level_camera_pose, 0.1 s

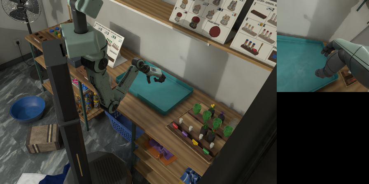R 167 1212 1452, 9 99 14, 98 -11 14, 71, tips 19 11 149, 31 101 150, 8 101 150, -13 48 80. Base. Camera 1400, 2 68 74, 100 -3 0
R542803613509599514598489514071t500500500i500500500m500500500r500500500 B500500500

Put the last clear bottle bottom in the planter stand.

R554802608512598516599487508072
